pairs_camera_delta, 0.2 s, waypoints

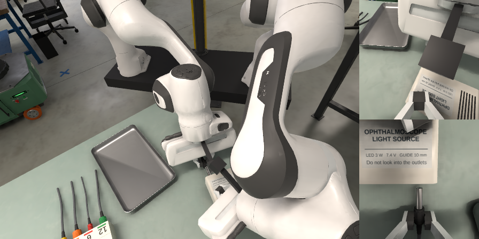R 72 123 617, 20 83 52, -95 30 -11, 15. L 102 177 516, -41 6 91, 74 -56 38, 0. Camera 1439, -12 -65 -75

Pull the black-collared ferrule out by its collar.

R: position x=+0 y=+1 z=-1 grip=-15 | L: position x=+2 y=+7 z=+10 rotation rx=+0.1 ry=+0.2 rz=-0.2 grip=+1
